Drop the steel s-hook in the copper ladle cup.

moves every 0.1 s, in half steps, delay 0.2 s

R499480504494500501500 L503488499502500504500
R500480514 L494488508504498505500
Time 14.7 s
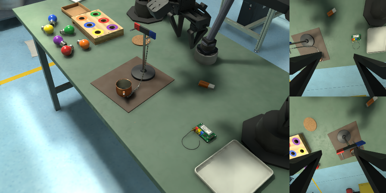C544 R502609478500600501545501411066 L530608417501600500545499411066

R502482528 L485490521507494505491
R502478553 L466492542511490505500
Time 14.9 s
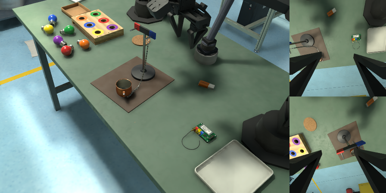C544 R502609478500600501545501411066 L530608417501600500545499411066

R501464579 L448496564517484504484
R501458586 L433500582521478505500
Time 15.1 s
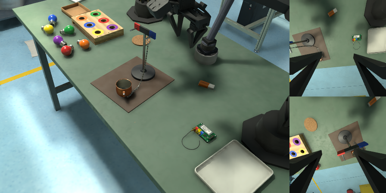C544 R502611478500600503545503411066 L530608417500600500546500411065

R502462582 L423500600525472505491
R501466562 L420502605528470505500
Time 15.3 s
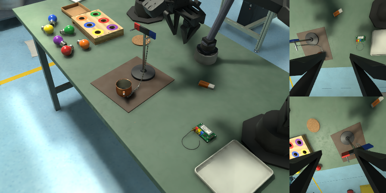C544 R502611484500600504545503411066 L526608422500600505551504414049

R501470540 L423504607531468504500
L430508600527474504500
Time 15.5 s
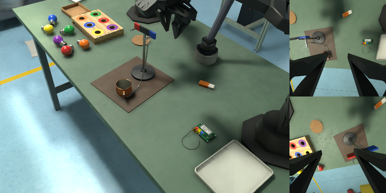C544 R502611490500600503545503411066 L520609430498599511558510419041

L439512591518484503500
L449516577510492502500
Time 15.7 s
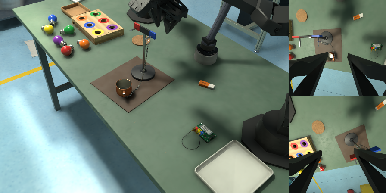C544 R502610492500600503545503411066 L514610438497598518565516426041

L459516562507498505500
L473510542
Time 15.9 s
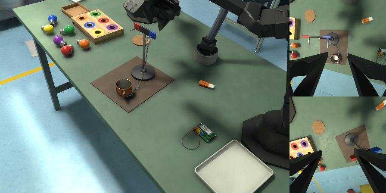C544 R502611492500600503545503411066 L510612443496598521568518429041

L485500526
hold
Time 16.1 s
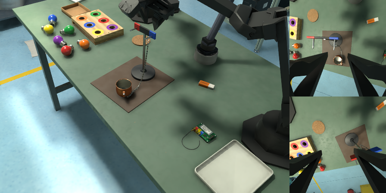C544 R502611492500600503545503411066 L506615449496597523569519430041

hold
L497486508504500505497
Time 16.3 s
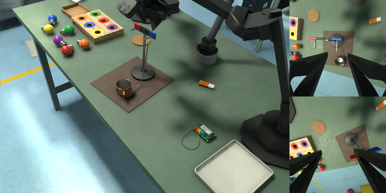C544 R502611492500600503545503411066 L505616450496597523569519430041

L503488507
L508494510504498508497
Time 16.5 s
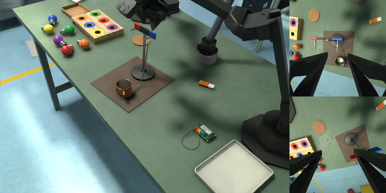C544 R502611492500600503545503411066 L505616450496597523569519430040

L511514515505498506500
L513524519
